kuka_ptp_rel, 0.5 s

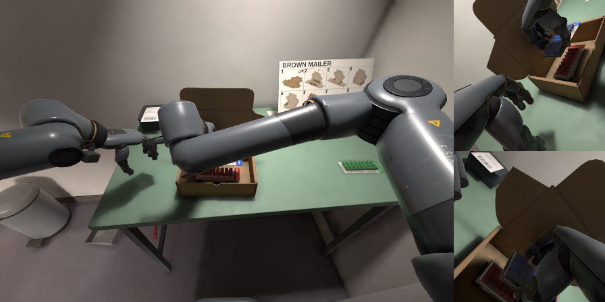R joints 95 35 -85 116 57 -95 101, 511 61 128, 4 -17 -98, 100 -4 5, 45, tips 16 11 124, 26 72 125, 6 74 125, -15 70 121. L joints 115 110 -121 140 86 -38 16, 476 247 123, 0 0 -100, -82 57 0, 59, tips 17 -9 123, 27 -84 125, 6 -85 125, -16 -84 121. Torso joints 570. Base. Head -1 45. Camera 132 0 507, 71 -1 -70, -1 -100 0

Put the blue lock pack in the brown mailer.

R: PTP_REL {A1 -2.04, A2 -1.21, A3 -2.30, A4 -1.03, A5 -3.00, A6 1.40, A7 1.00}
R: GRIP(30.8)
L: PTP_REL {A1 -0.02, A2 -0.08, A3 -0.02, A4 -0.11, A5 0.08, A6 0.05, A7 -0.08}
L: GRIP(58.5)
